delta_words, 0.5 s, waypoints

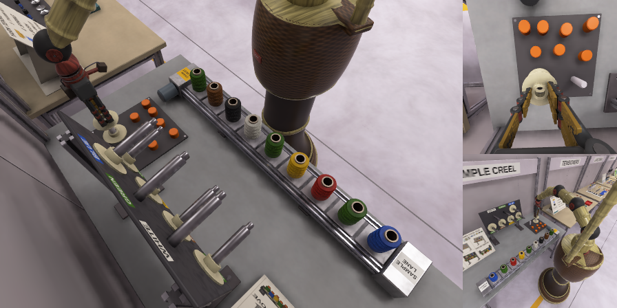R -460 707 572, 0 100 0, 66 0 -75, 36. Base. Camera 820, -2 86 50, 100 2 0

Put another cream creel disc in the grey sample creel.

R right 150 up 104 near 29 tipnear 13 ccw 1 tipleft 20 close 14 B500500500
